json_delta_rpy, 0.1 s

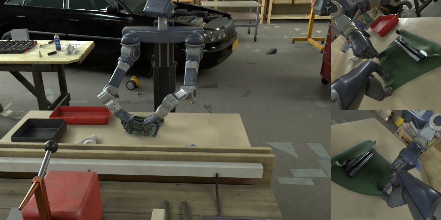R 531 -176 841, 1 0 -100, 15 99 0, 0, tips 14 41 122, 16 55 123, 7 45 62, -10 43 56, -22 42 51. L 552 -38 838, 1 0 -100, 15 99 0, 28, tips 15 -25 125, 24 -68 125, 6 -68 126, -10 -40 66, -21 -39 59. Base. Camera 2168 138 1744, -90 -5 -43, -5 100 -1

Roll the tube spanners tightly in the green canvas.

{}
